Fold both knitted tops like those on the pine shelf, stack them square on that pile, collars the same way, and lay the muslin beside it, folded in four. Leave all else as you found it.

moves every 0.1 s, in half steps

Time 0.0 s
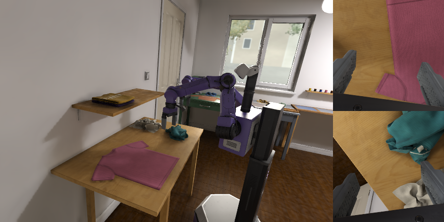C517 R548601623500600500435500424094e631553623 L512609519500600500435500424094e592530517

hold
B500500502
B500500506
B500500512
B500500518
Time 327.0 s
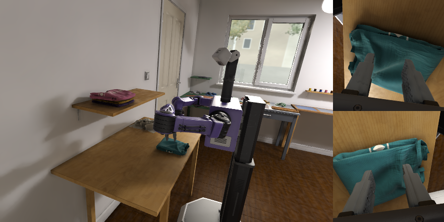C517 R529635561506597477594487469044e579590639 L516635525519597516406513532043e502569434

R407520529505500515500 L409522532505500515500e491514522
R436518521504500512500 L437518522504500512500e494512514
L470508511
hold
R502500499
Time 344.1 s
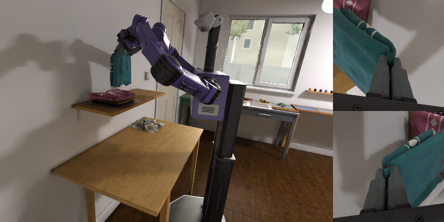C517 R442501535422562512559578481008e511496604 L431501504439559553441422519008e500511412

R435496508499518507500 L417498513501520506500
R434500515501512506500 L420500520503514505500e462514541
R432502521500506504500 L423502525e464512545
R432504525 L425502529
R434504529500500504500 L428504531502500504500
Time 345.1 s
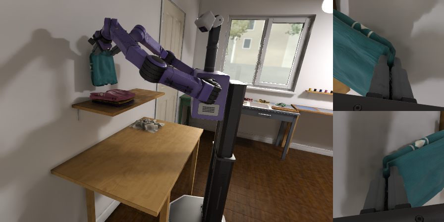C517 R413503544421558518554581478008e504503596 L399503515441556558446419523008e486513434

R436512528 L443512524502500504500
R456508520500500504500 L462510517
L484502508
R498498501
hold
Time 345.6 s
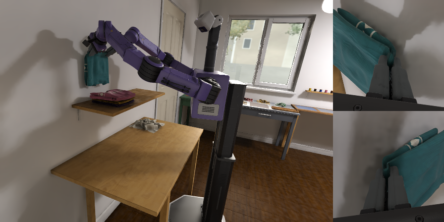C517 R404505548420557518553582478008e502506594 L391505518440555558447418522008e484514442

hold
hold
hold
R499500503 L499500503
R499500503 L499500503
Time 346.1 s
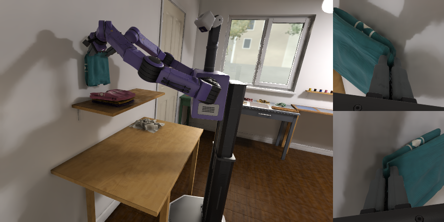C517 R404505548420557518553582478008e502506594 L391505518440555558447418522008e484514442

R500498500500500500500
hold
hold
hold
hold
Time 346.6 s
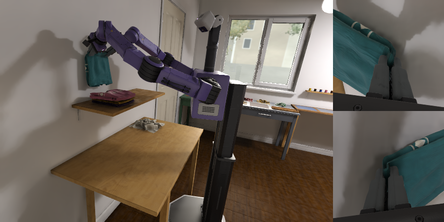C517 R404505548420557518553582478008e502506594 L391505518440555558447418522008e484514442

hold
hold
hold
hold
hold
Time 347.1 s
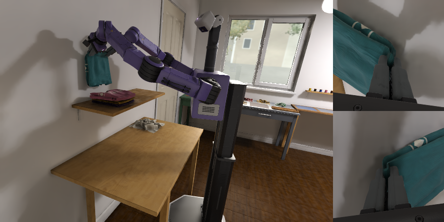C517 R404505548420557518553582478008e502506594 L391505518440555558447418522008e484514442

R501500502
hold
hold
hold
hold
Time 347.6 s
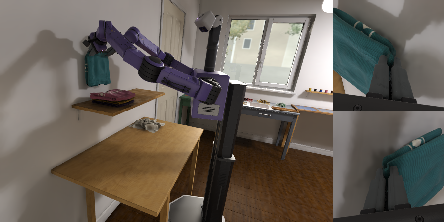C517 R404505548420557518553582478008e502506594 L391505518440555558447418522008e484514442

hold
hold
hold
hold
hold
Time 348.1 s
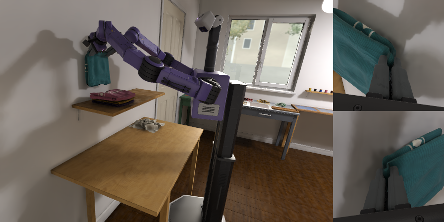C517 R404505549420557518553582478008e502506594 L391505518440555558447418522008e484514442

hold
hold
hold
hold
hold
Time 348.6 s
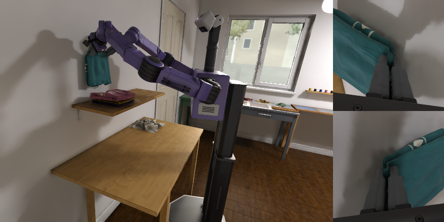C517 R404505548420557518553582478008e502506594 L391505518440555558447418522008e484514442

hold
hold
R500502500 L500502500
R498522501 L498522501
R495546503 L495546503
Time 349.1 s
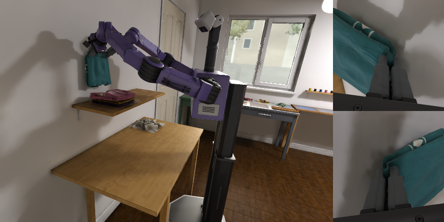C517 R404507549420557518553582478008e502507594 L391507518440555558447418522008e484515442

R493558504 L494558501
R493554504 L495554503
R496546502 L496544502
R502536499 L500538500e498524487
R503528501 L502528499
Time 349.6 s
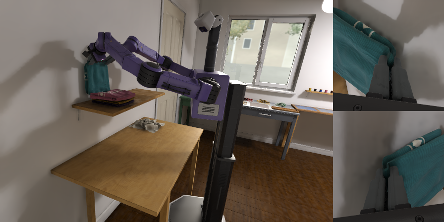C517 R403518549420557518553582478008e501512598 L390518519440555558447418522008e483520438

R504522498 L504522498
R507516496 L507514496
R515512495 L515510495
R527506491 L527506491
R536502487 L538504486
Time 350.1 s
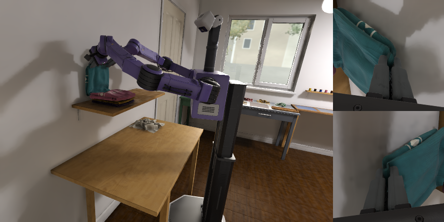C517 R406522548420557518553582478008e501513600 L393522518440555558447418522008e484522434

R543502483 L545502482
R547504481 L546504479
R547508481501500502500 L545508482501500502500e520512454
R545512482 L545514482502500504500e520516454
R545518482502500504500 L545518482503500505500e521518453
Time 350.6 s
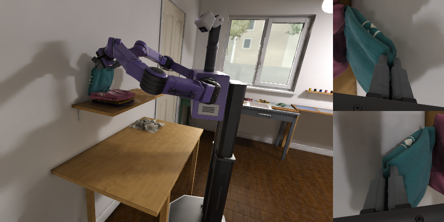C517 R416523543419556518552583478008e502512603 L403523513439553558448417521008e488524423

R547522481502500504500 L547522481
R548526480503500505500 L548524480502502504500
R547526481503500505500 L549526482502502504500
R545530482503502505500 L545530482501502506500
R543532483503502505500 L543532483503500505500
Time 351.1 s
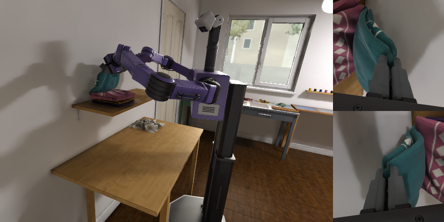C517 R427530539417552519548585480008e503512606 L414529509437550560452415520008e495527412

R541536484503500505500 L541536484504500507500
R539536485504500507500 L539538485504500507500
R538538486504500507500 L538540486
R534538487503500505500 L534538487501500506500e528526470
R531538487503500505500 L530536487503500505500
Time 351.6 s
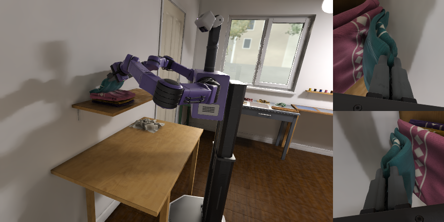C517 R435538536414547520544588482008e503512606 L423538505434545560456412518007e502531404

R528536488503500505500 L528536488503500505500
R526534489503500505500 L526534489503500505500
R524534490502500504500 L524534490501502506500
R522534491503500505500 L522534491501502506500
R519532493 L519532493502500504500
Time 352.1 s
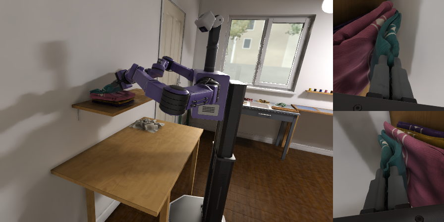C517 R441546533412543521540590484008e502513604 L428546503433541561460410517007e508535399

R512522496502500504500 L512522496
L506510499501500502500
hold
hold
hold
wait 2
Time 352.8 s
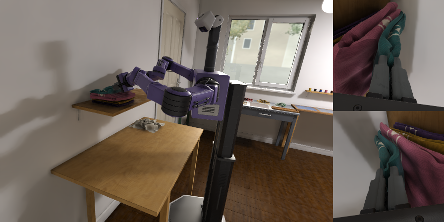C517 R442548533412542521539591484008e502513603 L429548503432540562461409516007e510536398

R502498499
L502498499
R504498498
hold
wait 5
R508510498499500503500 L507510496
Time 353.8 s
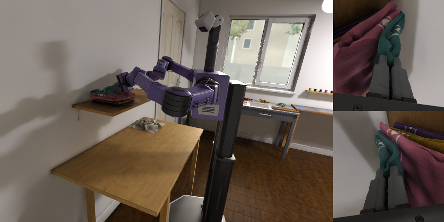C517 R442548532412542521539591484008e502513603 L429548502432540562461409516007e510536397

R515520495e495512494 L514518493501500502500
R521526492e491518491 L521526492
R521524492501500502500e491520491 L521524492502500504500
R517522494e492516488 L519524493
R515522495e493518495 L515522495
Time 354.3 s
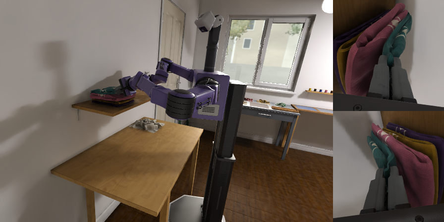C517 R446553531411541521538591484008e500516602 L433553501432538562463409515007e514538395

R513520496e493518495 L513520494
R512516496e494518492 L512516496
R508510498e496512496 L508510498
hold
L502502499
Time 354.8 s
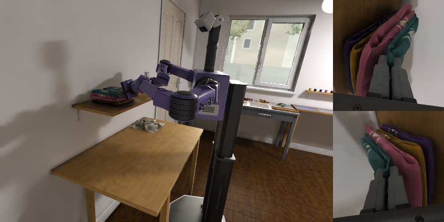C517 R448556530411541521538591484008e499519601 L435556500432538562463409515007e516539394

hold
hold
hold
R502496499500500500510 L500494500500500500507
R502492499501500502520 L500490500500500500521
R502490499 L502490499
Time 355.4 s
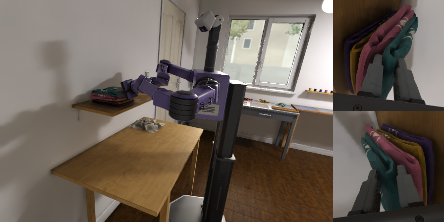C517 R448556530411541521538591484027e499519601 L435556500432538562463409515029e516538394

R504492498500500500500 L504492498
R510494497 L509494496499500498500
R519494493499500498500 L517494494
R530494487498500496500 L530496489498500496500
R537496484 L539496485498500496500
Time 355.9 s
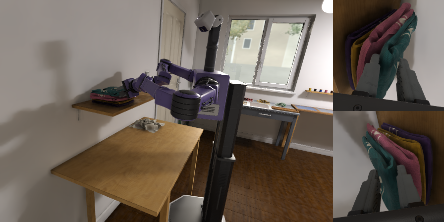C517 R451554529411541521539591484028e499517600 L438554499432540562462409516029e518537393

R541496484498502496500 L540496482498500496500
R539496485498502496504 L538494483498500496504
R531488487497500490500 L532488488497500490500
R524480490495500485504 L525480492495500485503
R520468495492500479500 L519468493492500479500
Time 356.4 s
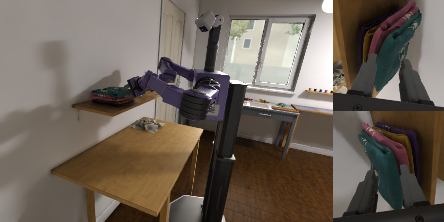C517 R459552525414547520544588482036e499514597 L446552495434545561456412518036e524536390

R518456496492500479504 L518456496490500480504
R515446495492500479500 L515444495490500480500
R513442494493500481500 L513442496492500479500
R507458496494500487500 L508458498
hold
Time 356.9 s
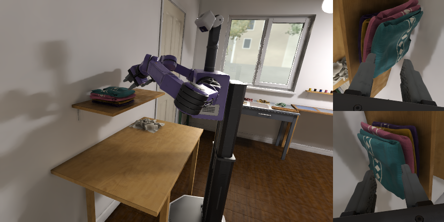C517 R462541524422561517556579477040e501512598 L450541494442558557443421523040e521531391

R500496500499500498500
hold
hold
L502500499 B500500499
B499500492
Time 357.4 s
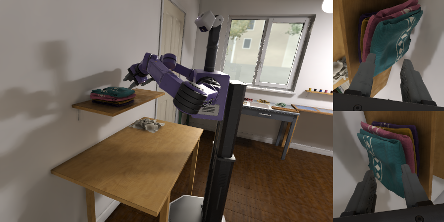C517 R462541524423561517557579476040e501512599 L450541494442558557443421523040e520531392

B496500480
B494500465
R503498505 L501498506 B491500453
R503498505 L503498505498502501500 B490501442
L503498505 B488501434
